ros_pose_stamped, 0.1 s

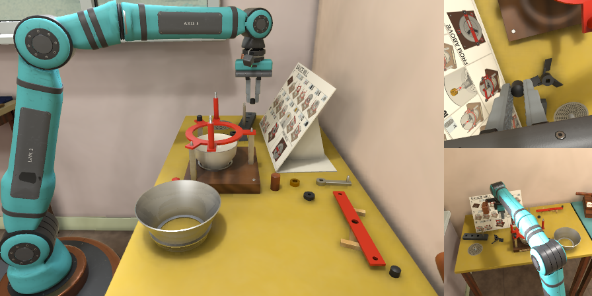R 641 -454 183, -1 0 -100, -52 86 0, 16. Base. Camera -187 -900 455, 74 51 -43, 56 -83 -2
pose: {position: {x: 0.6406, y: -0.4538, z: 0.1828}, orientation: {x: 0.269, y: -0.963, z: -0.001, w: 0.003}}
gripper: {position: 0.0157}
base: {forward: 0.0000, left: 0.0000, turn_left: 0.000}

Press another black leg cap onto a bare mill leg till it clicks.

pose: {position: {x: 0.5657, y: -0.4937, z: 0.1893}, orientation: {x: 0.268, y: -0.963, z: 0.000, w: 0.006}}
gripper: {position: 0.0000}
base: {forward: 0.0000, left: -0.0001, turn_left: 0.000}
